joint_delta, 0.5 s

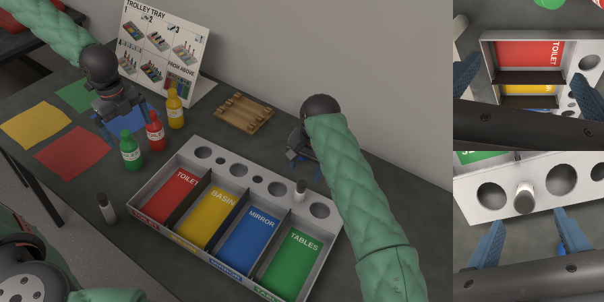R joints 89 63 -86 111 90 -93 42, 721 -371 169, 0 0 -100, -9 100 0, 60. L joints 121 43 -114 137 104 -61 -10, 505 63 221, 2 -21 -98, 99 -13 5, 110. Torso joints 609. Base. Camera 121 -577 922, 52 41 -75, 62 -79 0

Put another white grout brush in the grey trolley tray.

R503393518376496478518500 L499499499501496501502500 T504 B500500500
